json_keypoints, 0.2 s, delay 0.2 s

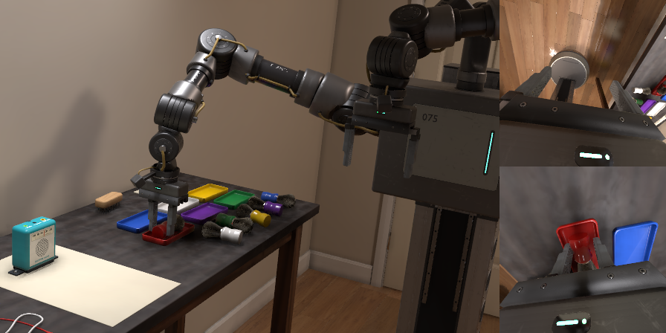R 386 -607 28, 0 0 -100, 1 -100 0, 39. L 449 -86 301, 0 0 -100, 0 -100 0, 110. Camera 1731 254 622, -87 -42 -26, -45 89 9
{"right": {"points": [386.1, -607.3, 147.9, 385.7, -577.8, 27.9, 386.1, -636.9, 28.0]}, "left": {"points": [449.1, -86.4, 421.2, 449.1, -151.3, 301.1, 449.0, -21.3, 301.2]}}

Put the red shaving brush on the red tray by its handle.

{"right": {"points": [386.1, -606.6, 169.4, 385.5, -577.1, 49.4, 385.9, -636.2, 49.4]}, "left": {"points": [449.2, -86.4, 421.2, 449.2, -151.4, 301.2, 449.2, -21.4, 301.2]}}
